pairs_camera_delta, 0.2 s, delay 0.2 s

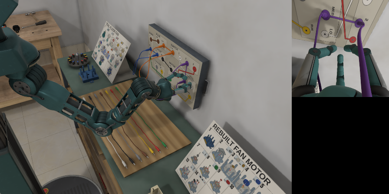R 174 -62 1006, 88 -29 38, 17 -56 -81, 23, tips 0 -20 153, 17 10 152, -17 10 152. Base. Camera 1766, 2 -77 -63

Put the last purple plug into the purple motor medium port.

position x=+8 y=+0 z=-14 rotation rx=+5.6 ry=+8.0 rz=+1.4 grip=+1 thumb thumb_x=+0 thumb_y=+0 thumb_z=+0 index index_x=+0 index_y=+0 index_z=+0 middle middle_x=+0 middle_y=+0 middle_z=+0 | base forward=+0 left=+0 turn_left=+0.0
